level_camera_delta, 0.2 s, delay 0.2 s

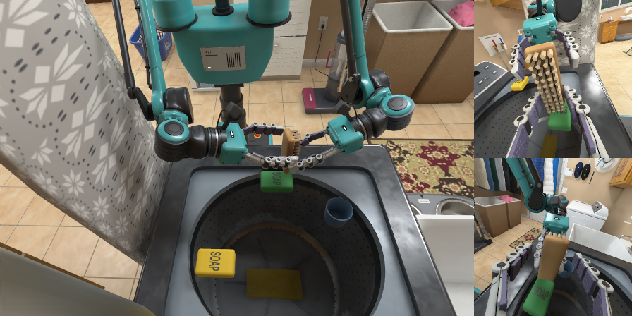R 78 453 387, 92 34 20, 21 0 -98, 84. L 105 508 392, -92 34 -20, -21 0 98, 43. Camera 629, -6 79 61, 100 7 0

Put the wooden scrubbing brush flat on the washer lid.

R503501501500500500460 L500500500500500500489
